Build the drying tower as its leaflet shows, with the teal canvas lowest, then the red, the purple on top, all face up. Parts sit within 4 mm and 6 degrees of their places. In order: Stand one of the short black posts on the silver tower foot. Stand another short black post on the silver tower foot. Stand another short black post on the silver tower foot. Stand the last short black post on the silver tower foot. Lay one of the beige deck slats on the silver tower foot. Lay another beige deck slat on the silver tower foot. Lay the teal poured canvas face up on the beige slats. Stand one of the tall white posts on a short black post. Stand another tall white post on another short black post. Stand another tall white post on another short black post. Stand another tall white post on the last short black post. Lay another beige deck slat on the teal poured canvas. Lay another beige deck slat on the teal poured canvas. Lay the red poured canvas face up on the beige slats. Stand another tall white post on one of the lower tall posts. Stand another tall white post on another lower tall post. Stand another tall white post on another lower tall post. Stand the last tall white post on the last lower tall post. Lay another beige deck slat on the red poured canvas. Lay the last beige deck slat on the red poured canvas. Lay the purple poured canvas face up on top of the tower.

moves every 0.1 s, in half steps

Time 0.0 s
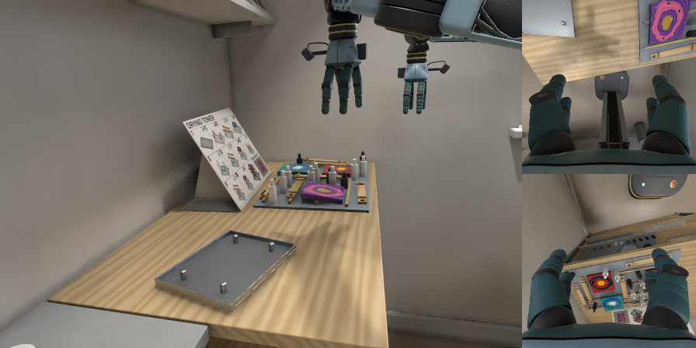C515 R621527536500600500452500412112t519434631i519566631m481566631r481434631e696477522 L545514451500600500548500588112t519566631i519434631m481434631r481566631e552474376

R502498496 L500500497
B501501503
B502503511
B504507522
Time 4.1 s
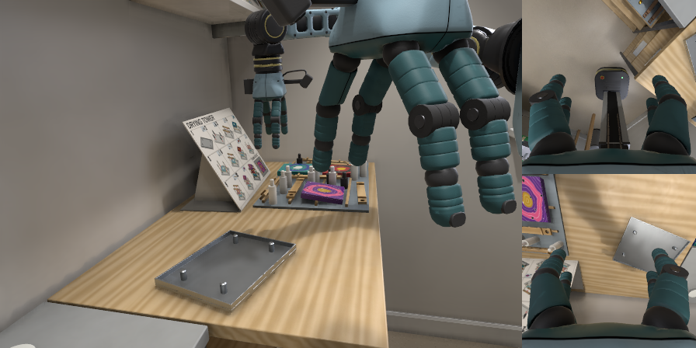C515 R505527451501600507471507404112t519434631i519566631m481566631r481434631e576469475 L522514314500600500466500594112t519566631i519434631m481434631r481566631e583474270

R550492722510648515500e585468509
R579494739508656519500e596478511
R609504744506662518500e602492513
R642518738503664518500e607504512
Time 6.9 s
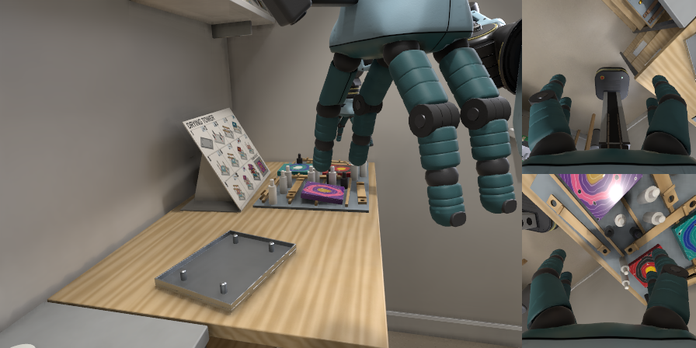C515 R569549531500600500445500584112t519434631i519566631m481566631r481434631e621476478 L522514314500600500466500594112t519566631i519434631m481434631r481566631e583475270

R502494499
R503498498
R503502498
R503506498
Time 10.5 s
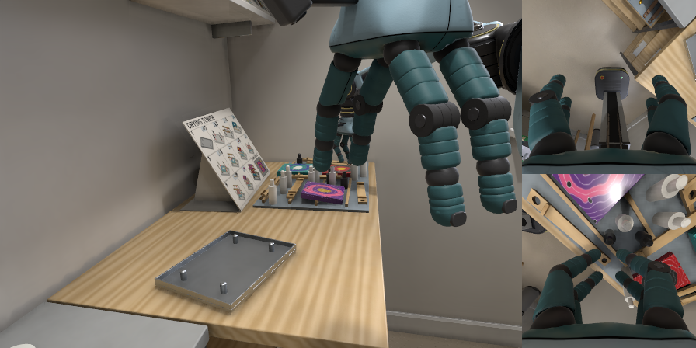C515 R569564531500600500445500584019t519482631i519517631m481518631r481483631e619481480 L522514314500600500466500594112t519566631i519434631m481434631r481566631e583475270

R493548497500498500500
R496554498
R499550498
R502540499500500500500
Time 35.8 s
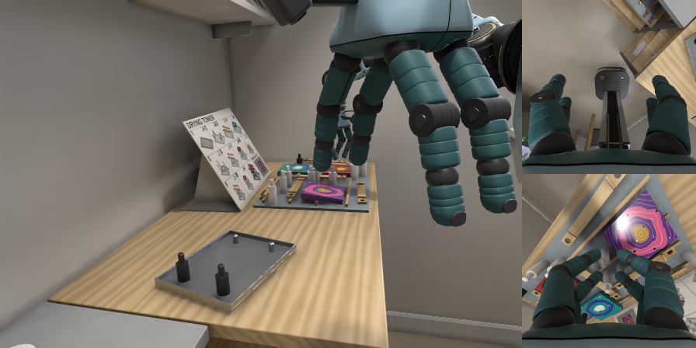C515 R558557524499600499416499445020t518482631i519518631m481517631r481482631e613474479 L522514314500600500466500594112t519566631i519434631m481434631r481566631e583474270

R611506605502448499500
R612516607
R605524600
R589526584
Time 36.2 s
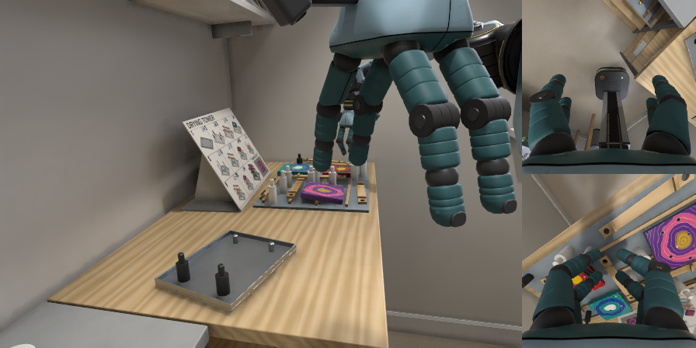C515 R574559540499600499428498431020t518482631i519518631m481517631r481482631e617480480 L522514314500600500466500594112t519566631i519434631m481434631r481566631e583474270

R563520558
R536512533
hold
hold
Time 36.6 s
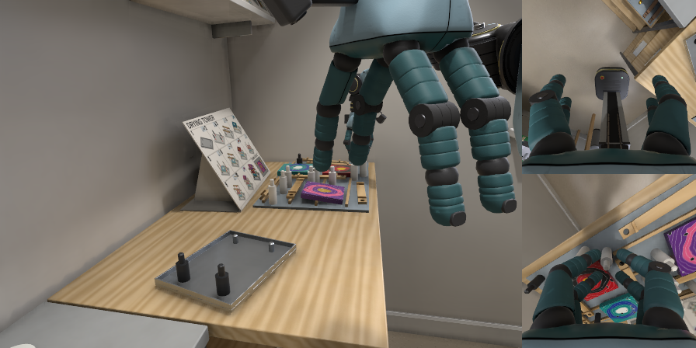C515 R580561546499600499428499431020t518482631i519518631m481517631r481482631e615484481 L522514314500600500466500594112t519566631i519434631m481434631r481566631e583474270

hold
hold
hold
B498497500
B493488500
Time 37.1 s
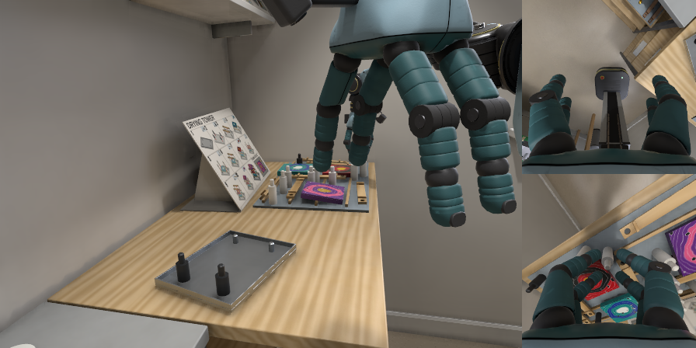C515 R580561547500600500428500431020t518482631i519518631m481517631r481482631e615484482 L522514315500600500466500594112t519566631i519434631m481434631r481566631e583474271

B485477499
B478466499
B471456498
B467449498
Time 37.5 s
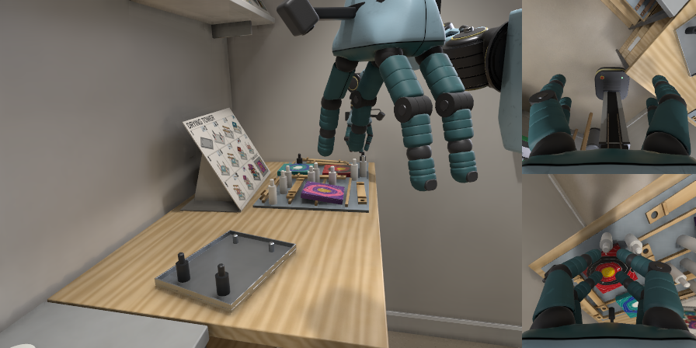C515 R585561564500600500428500431020t518482631i519518631m481517631r481482631e619485497 L526514333500600500466500594112t519566631i519434631m481434631r481566631e586474285

B465445498
B465445499
B466447499
B469452499
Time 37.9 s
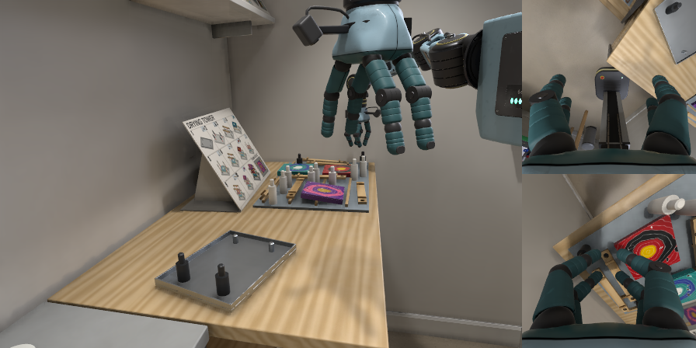C515 R591562591500600500427500431020t518482631i519518631m481517631r481482631e626484522 L532514359500600500467500594112t519566631i519434631m481434631r481566631e592474312

B474459498
B480469499
B487480499
hold
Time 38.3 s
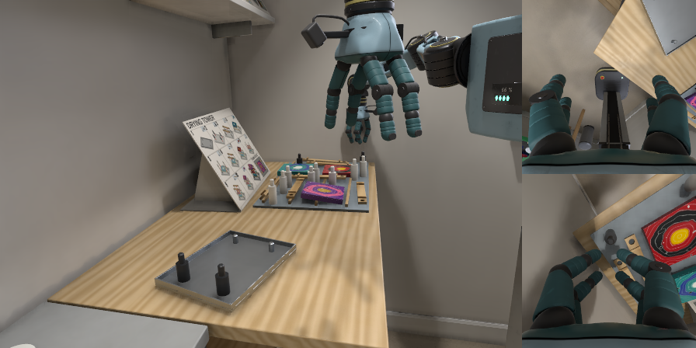C515 R596562605500600499427499432020t518482631i519518631m481517631r481482631e630484538 L535513373500600499467501594112t519566631i519434631m481434631r481566631e595475327

hold
hold
hold
hold
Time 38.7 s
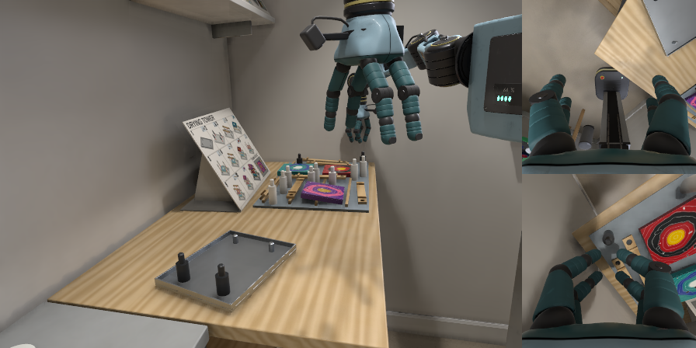C515 R595561603500600500427500432020t518482631i519518631m481517631r481482631e630484538 L534514371500600500467500594112t519566631i519434631m481434631r481566631e595475328

hold
hold
hold
R502498496
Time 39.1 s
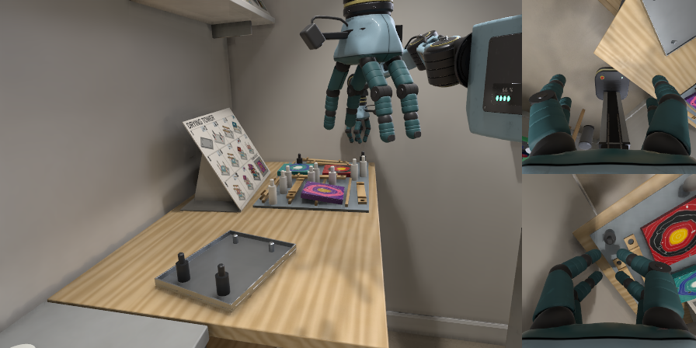C515 R595561604500600500427500432020t518482631i519518631m481517631r481482631e630484539 L535514372500600500467500594112t519566631i519434631m481434631r481566631e595474328

R503514493
R503534490
R503552490
R503560493
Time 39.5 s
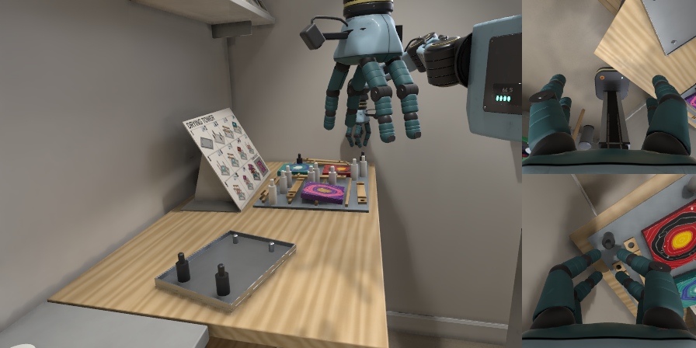C515 R595567603500600500427500432020t518482631i519518631m481517631r481482631e630486539 L535514372500600500467500594112t519566631i519434631m481434631r481566631e595474328

R502556496
R502544496
R502528499
hold
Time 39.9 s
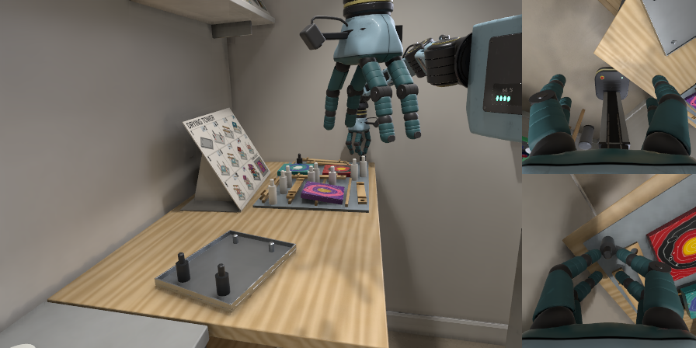C515 R595574602500600500427500432020t518482631i519518631m481517631r481482631e629490539 L534514372500600500467500594112t519566631i519434631m481434631r481566631e595474328

hold
Rt500505500i500496500m500495500r500506500
R503498498
Rt500505500i500496500
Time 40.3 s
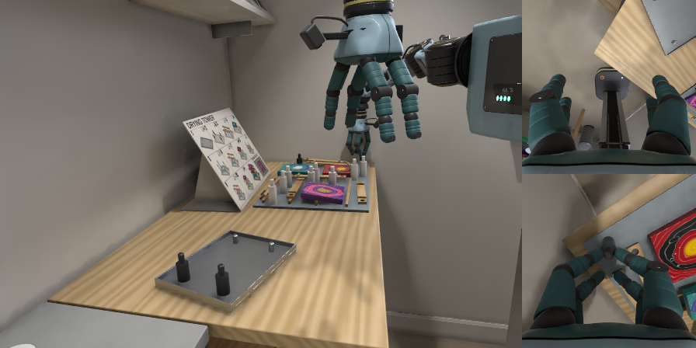C515 R595574602500600500427500432013t518486631i519515631m481514631r481487631e629490539 L535514372500600500467500594112t519566631i519434631m481434631r481566631e595474328

Rt500504500i500496500m500495500r500504500
Ri500496500m500497500
Rt500504498i500494498m500494498r500507497
Rt500508496i500487494m500489494r500513494
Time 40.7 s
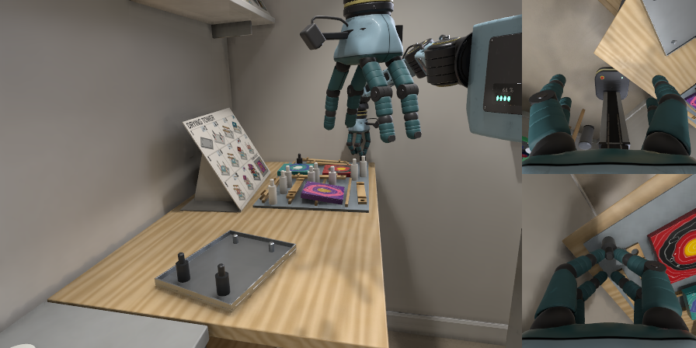C515 R595574602500600500427500432008t518489631i519513631m481509630r481492630e629490539 L535514372500600500467500594112t519566631i519434631m481434631r481566631e595474328

Rt500512494i500482491m500484492r500517491
hold
Rt500512495i500482492m500487494r500513493
hold
hold
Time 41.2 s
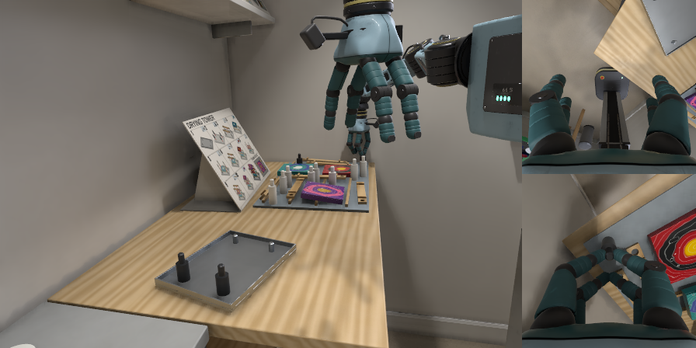C515 R595574602500600500427500432006t518490630i519512630m481506629r481495628e629490539 L535514372500600500467500594112t519566631i519434631m481434631r481566631e595474328

R499474496
R493450490
R470424468
R444414442
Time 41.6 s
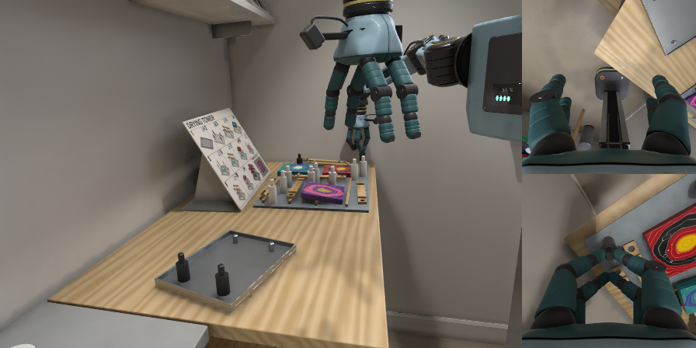C515 R594569601500600500427500432006t518490630i519512630m481506629r481495629e630487539 L535514372500600500467500594112t519566631i519434631m481434631r481566631e595474328

R416422413
R396440392
R383456380e486448490
R376466374
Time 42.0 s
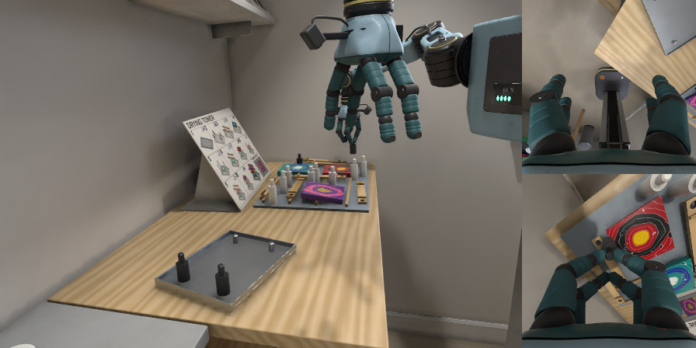C515 R580558587500600501427500432006t518490630i519512631m481506629r481495629e632477536 L535514372500600500467500594112t519566631i519434631m481434631r481566631e595474328

R374470371
R373472369
R375472368
R378472366
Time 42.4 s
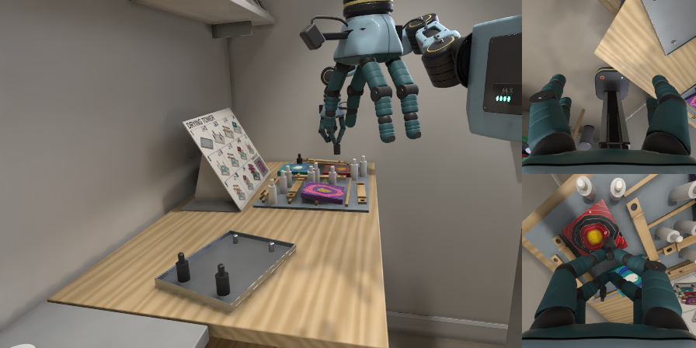C515 R561554569500600501427501432006t518490630i519512631m481506629r481495628e626473537 L534514372500600500467500594112t519566631i519434631m481434631r481566631e595474328

R380476362
R383478360
R390482355
R395484352
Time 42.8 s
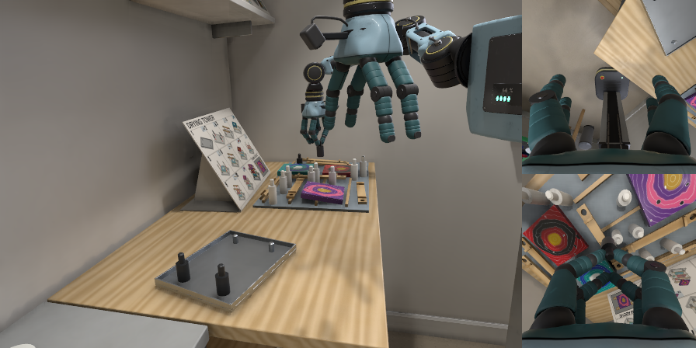C515 R542550548500600501427501432006t518490630i519512631m481506629r481495629e615473538 L534514372500600500467500594112t519566631i519434631m481434631r481566631e595474328

R400488348
R404490345
R412494342
R417498338
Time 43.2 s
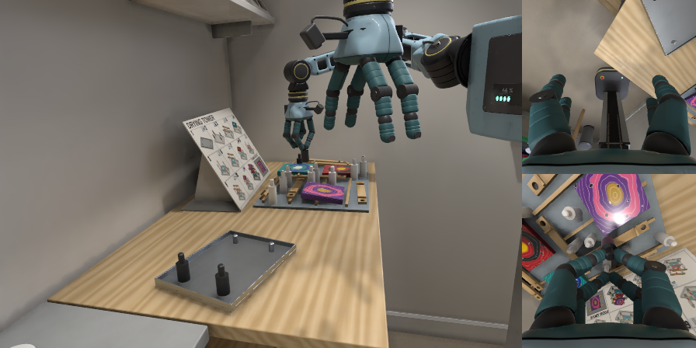C515 R527549525500600501427501432006t518490630i519512631m481506629r481495629e601480539 L534514372500600500467500594112t519566631i519434631m481434631r481566631e595474328

R425502335
R428506333t500510496i500481491
R436508330
R442512328
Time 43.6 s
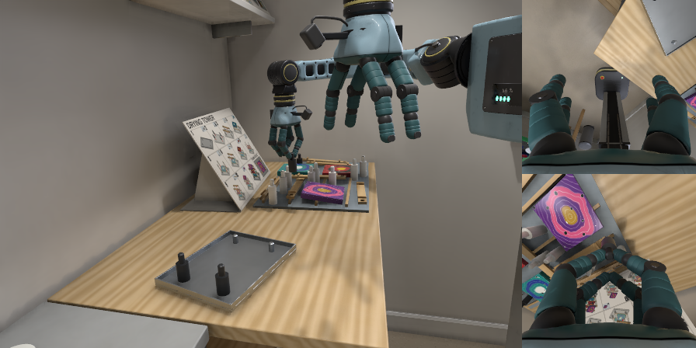C515 R515550500501600500427501431006t518490630i519512630m481506629r481495629e583494535 L534514372500600500467500594112t519566631i519434631m481434631r481566631e595474328

R446514327e385594417
R451516324
R453516323
R454516322
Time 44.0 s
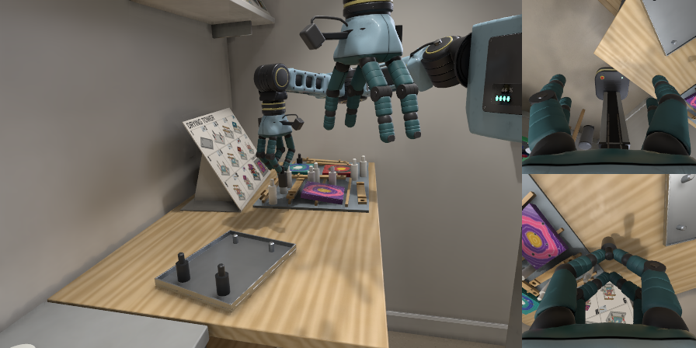C515 R507553474501600500427500432006t518489630i519512630m481506629r481495628e566508521 L534514372500600500467500594112t519566631i519434631m481434631r481566631e595474328

R455518323
R457520325
R458534334
R464546349
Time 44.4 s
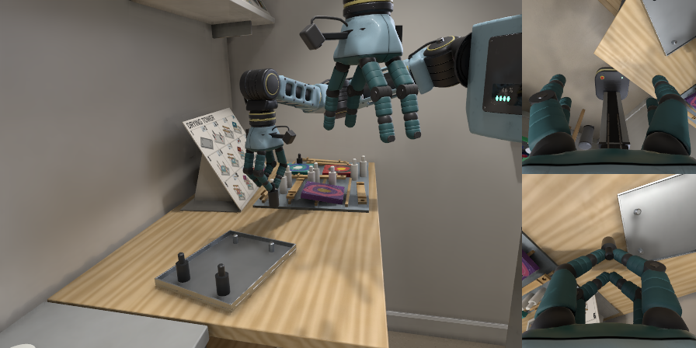C515 R500556448501600500427501432006t518489630i519512630m481506629r481495629e553515501 L534514372500600500467500594112t519566631i519434631m481434631r481566631e595474328

R473558386
R485562427
R495548465
R499530488
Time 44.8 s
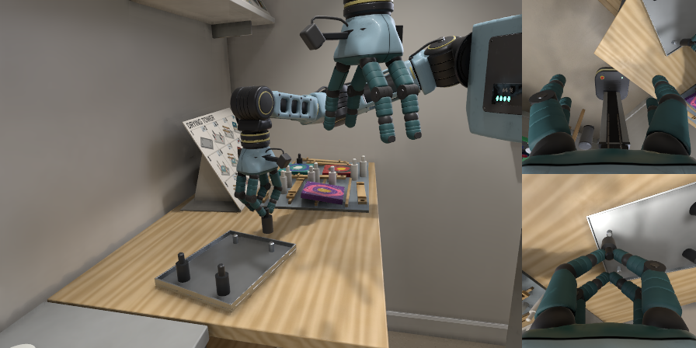C515 R496564433501600500427501432006t518489630i519512630m481506629r481495629e550518487 L534514372500600500467500594112t519566631i519434631m481434631r481566631e595474328

hold
hold
hold
hold
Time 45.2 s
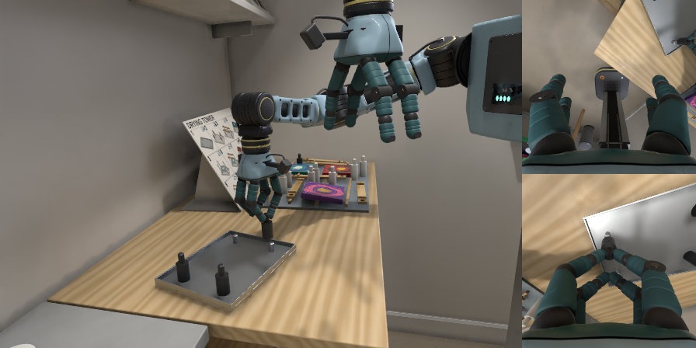C515 R496566433500600500427500432006t518489630i519512630m481506629r481495629e550519487 L535514372500600500467500594112t519566631i519434631m481434631r481566631e595474328

hold
hold
hold
R501498502
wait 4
R504500499
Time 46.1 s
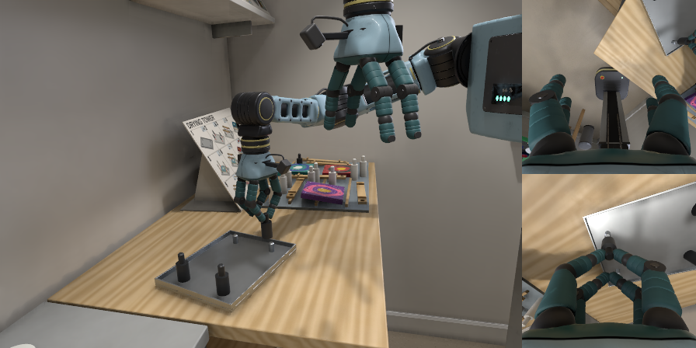C515 R496566433500600500427500432006t518489630i519512630m481506629r481495629e550518487 L535514372500600500467500594112t519566631i519434631m481434631r481566631e595474328

R508502497
R510506493
R511506492
R511508492
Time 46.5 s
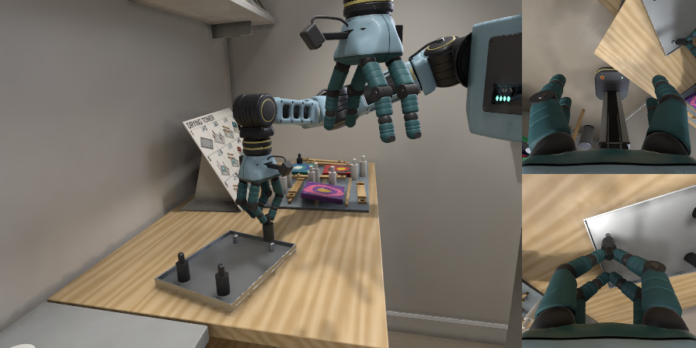C515 R497567432500600500427500432006t518489630i519512630m481506629r481495629e550519487 L535514372500600500467500594112t519566631i519434631m481434631r481566631e595474328

R510510493
R508512494
R505512497
R503512498
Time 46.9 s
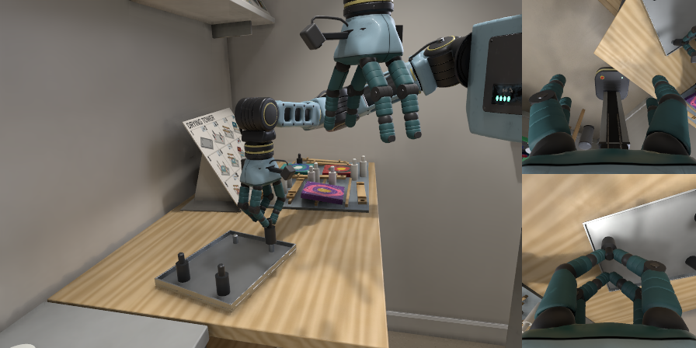C515 R497569431500600500427500432006t518489630i519512630m481506629r481495628e550520487 L535514372500600500467500594112t519566631i519434631m481434631r481566631e595474328

R504514499
R504514499
R504514499
R503512500
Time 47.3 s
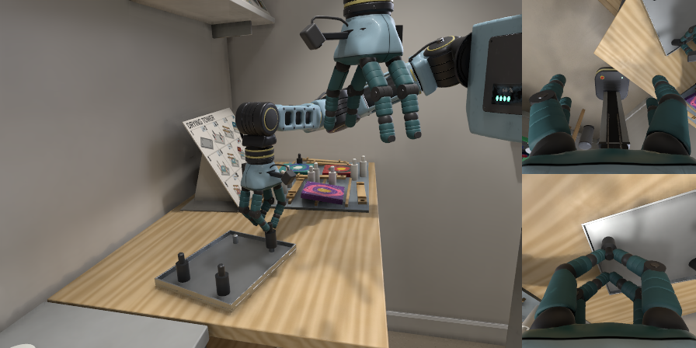C515 R498571431500600500427500432006t518489630i519512630m481506629r481495628e551521487 L535514372500600500467500594112t519566631i519434631m481434631r481566631e595474328

R502512499
R502512499
R502514499
R503512500
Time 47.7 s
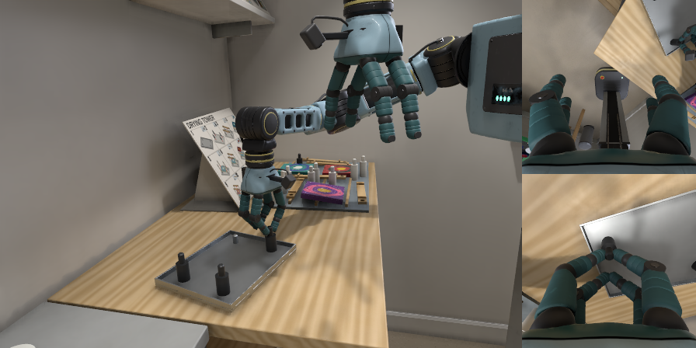C515 R497573431500600500427500432006t518489630i519512630m481506629r481495629e551521487 L535514372500600500467500594112t519566631i519434631m481434631r481566631e595474328

hold
hold
hold
Rt500505498i500490496m500493497r500507497
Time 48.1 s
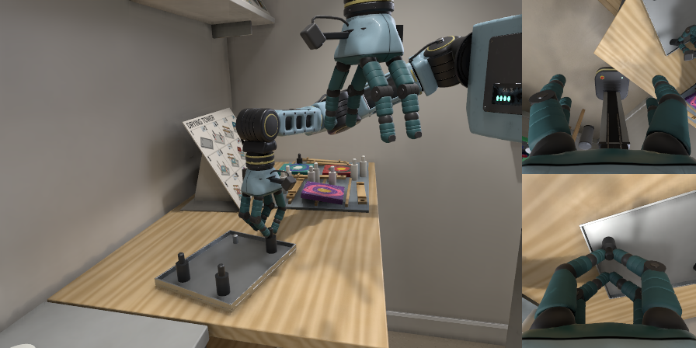C515 R498574431500600500427500432006t518489630i519512630m481506629r481495629e551522487 L535514372500600500467500594112t519566631i519434631m481434631r481566631e595474328

Rt499500500i500500501m500501500r500501500
Rt500498500i500502500m500502500r500498500
Rt500496500i500504500m500504500r500496500
Rt501492500i500508500m500509501r500490501
Rt500492500i500509500m500510501r500489501
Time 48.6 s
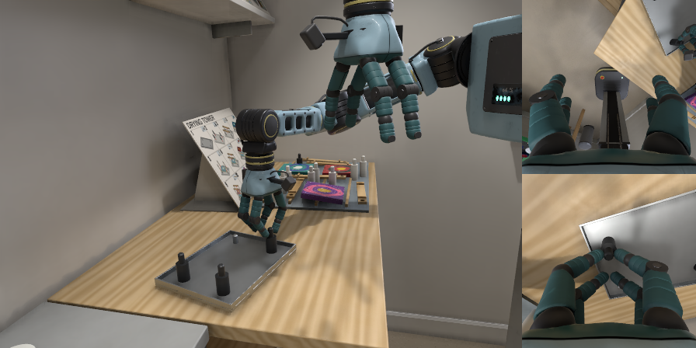C515 R497575431500600500427500432015t518484631i519516631m481511629r481491629e551522487 L534514372500600500467500594112t519566631i519434631m481434631r481566631e595474328

Rt500495500i500505500m500509501r500490501
Rm500506501r500493501
R503486500e494488499
R503464500
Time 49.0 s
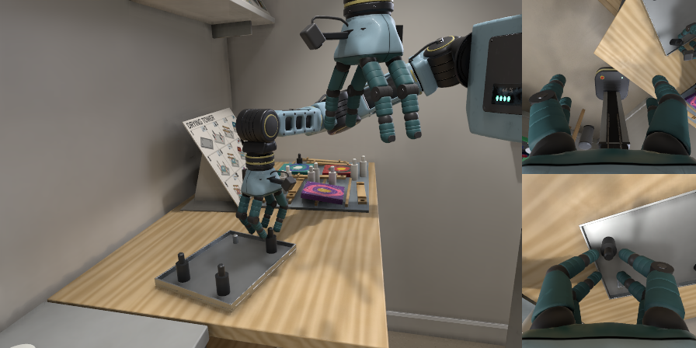C515 R497574431500600500427500432025t518479631i519521631m481519631r481481630e551522487 L535514372500600500467500594112t519566631i519434631m481434631r481566631e595474328

R506440513
R514426537
R521430564500504500500t500501500i500497500m500498500r500502500
R528450588502516499500t500505499i500491498m500491498r500509498
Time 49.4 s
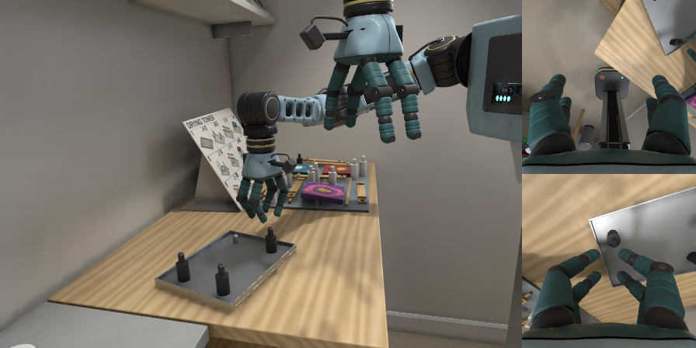C515 R499565435499600500427499432025t518480631i519520631m481520631r481480631e551518492 L534514372500600500467500594112t519566631i519434631m481434631r481566631e595474328

R533470609502524499500t500502499i500497499m500497499r500503499
R538484625502530499500t500506498i500491497m500490497r500509497
R541490640502530499500t500501500i500498500m500499500r500501500
R546494654500530497500t500505499i500492498m500492498r500507498
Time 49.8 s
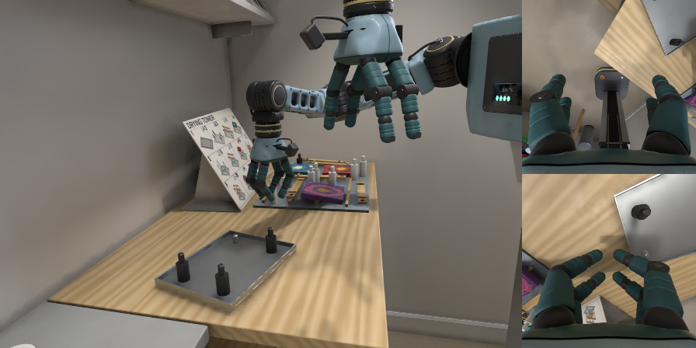C515 R503561453499600500419499442012t518485629i519513629m481512629r481487629e557516507 L534514372500600500467500594112t519566631i519434631m481434631r481566631e595474328

R550494663499532498500t500497502i500505502m500506502r500494502
R552494669500532497500r500494502
R553492671502534499500
R552492674502534499500
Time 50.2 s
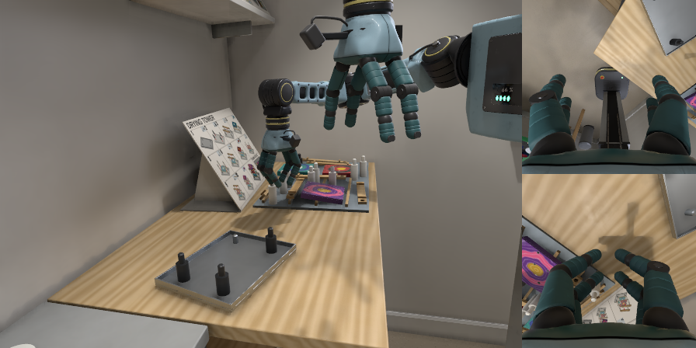C515 R510561477499600500410499456018t518482631i519516631m481516631r481483630e571509525 L535514372500600500467500594112t519566631i519434631m481434631r481566631e595474328

R552492674502534499500
R552490674502534499500
R552490674502536499500e589392540
R552490674502536499500e585402526
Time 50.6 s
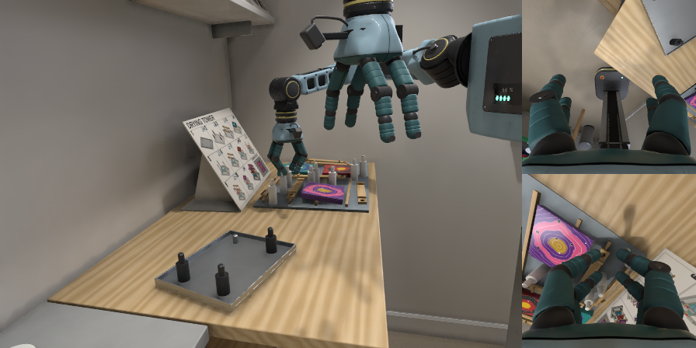C515 R518560504500600500404500473019t518482631i519517631m481518631r481482631e586492536 L535514372500600500467500594112t519566631i519434631m481434631r481566631e595474328

R552490674500536500500e578420516
R552490674500538500500
R552490674500538500500
R552490674502538499500
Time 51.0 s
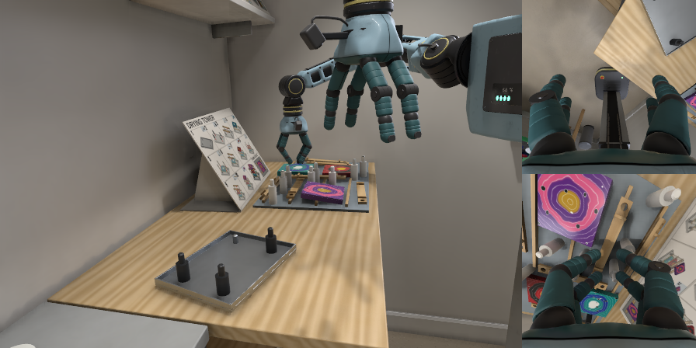C515 R525559530500600499400500492019t518482631i519517631m481518631r481482631e598480538 L535514372500600500467500594112t519566631i519434631m481434631r481566631e595474328

R552490674503538500500
R554490673503540500500
R552492669503540500500
R552496667502542499500
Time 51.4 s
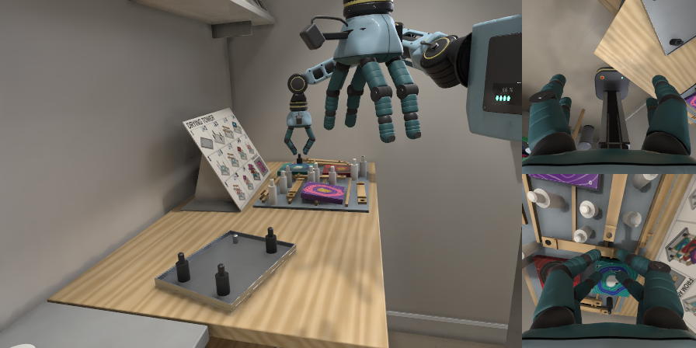C515 R532558557500600500401500512019t518482631i519517631m481518631r481482631e602477538 L535514372500600500467500594112t519566631i519434631m481434631r481566631e595474328

R550506661502536499500
R548516657503526500500
R542522639
R535524612
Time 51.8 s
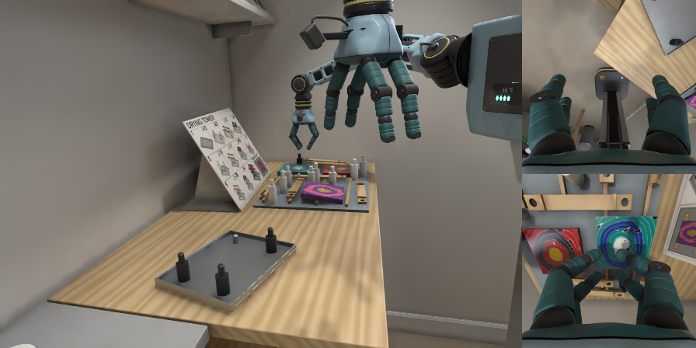C515 R539560581500600499404500528019t518482631i519517631m481518631r481482631e599482539 L534514372500600500467500594112t519566631i519434631m481434631r481566631e595474328

R526520577
R516514543
hold
hold
